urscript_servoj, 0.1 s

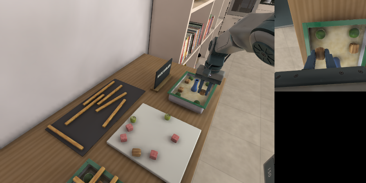R joints -7 48 -64 104 50 61 17, 461 -299 83, 0 0 -100, 100 -6 0, 23. Torso joints 544. Base. Camera 458 387 537, 37 -70 -62, -87 -49 4
servoj([-0.1275, 0.8459, -1.1155, 1.8200, 0.8751, 1.0682, 0.2985])
rq_move(202)
set_torso([0.544])
set_base([0.000, 0.000, 0.0000])

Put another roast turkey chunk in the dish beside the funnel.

servoj([-0.1071, 0.8699, -1.1187, 1.8043, 0.8986, 1.0775, 0.3029])
rq_move(207)
set_base([0.000, 0.000, 0.0002])
